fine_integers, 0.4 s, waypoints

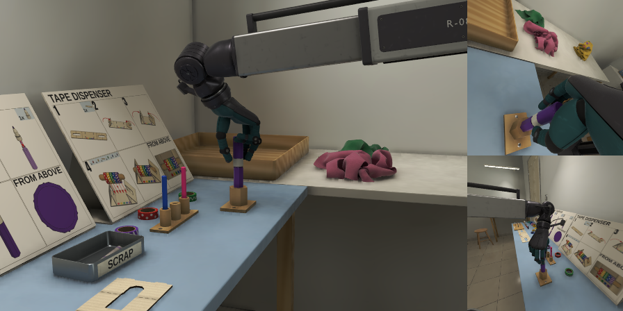R 638 -254 920, 1 0 -100, -79 -61 -1, 29, tips 15 26 122, 23 69 123, 6 70 122, -9 32 77, -18 33 68. Base. Camera 516 857 1117, 12 -98 -17, -99 -12 -1
63844,-25354,91994,-28155,13829,-112,2859,1481,2588,12189,2336,6919,12257,609,6975,12245,-860,3173,7677,-1846,3264,6827,0,0,0

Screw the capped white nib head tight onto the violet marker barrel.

63647,-25146,92060,-31418,629,-142,2906,1494,2558,12186,2331,6945,12241,609,7001,12242,-860,3173,7777,-1826,3270,7001,15,-5,-1
